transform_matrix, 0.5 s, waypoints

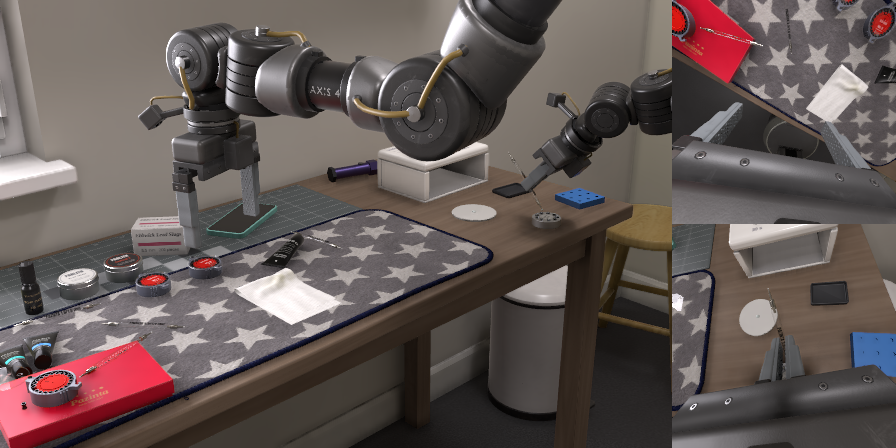R 385 -412 70, 65 -17 -74, -26 -97 0, 6. L 594 218 183, 0 0 -100, 0 -100 0, 110. Camera -16 957 546, 48 -80 -37, -86 -50 -4
right matrix: 0.717 -0.260 0.647 0.385 -0.195 -0.966 -0.172 -0.412 0.670 -0.003 -0.743 0.070; gripper: 0.006
left matrix: 1.000 0.000 0.000 0.594 0.000 -1.000 0.000 0.218 0.000 0.000 -1.000 0.183; gripper: 0.110

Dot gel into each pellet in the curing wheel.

right matrix: 0.716 -0.259 0.648 0.385 -0.195 -0.966 -0.172 -0.411 0.670 -0.003 -0.742 0.065; gripper: 0.000
